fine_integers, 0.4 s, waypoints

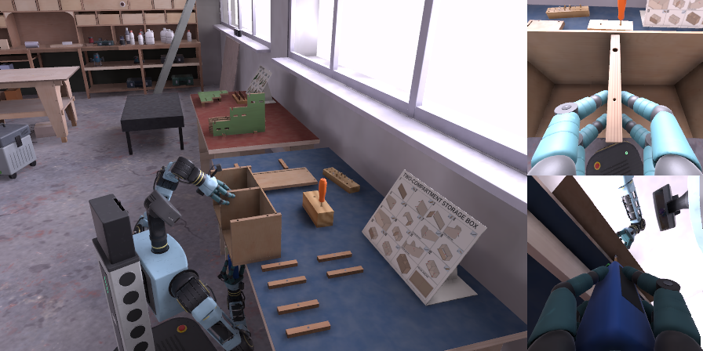R 328 -80 693, 0 0 100, -95 -32 0, 15, tips 19 -15 129, 19 16 130, -19 18 130, -19 -17 130. L 323 -80 1009, 70 -25 -67, -33 -94 0, 7, tips 18 11 130, 19 -12 130, -19 -13 130, -19 11 130. Base. Camera -329 -1239 1735, 52 74 -43, 81 -58 -1
32782,-7975,69289,6,66,18917,1535,1904,-1528,12912,1857,1628,12960,-1857,1788,12985,-1857,-1736,13021,32280,-8023,100911,27089,-4644,12042,711,1796,1082,12965,1857,-1250,13011,-1857,-1259,13025,-1857,1065,13048,0,0,0

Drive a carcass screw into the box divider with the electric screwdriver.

32752,-7911,70138,3,62,18917,19,1711,2080,10466,2157,-3473,7660,-1557,-3412,7185,-1557,3464,6806,32328,-8049,99803,27126,-4657,12001,0,1790,-2532,10264,1857,3730,6924,-1857,3633,6743,-1857,-3957,7143,14,-10,-5
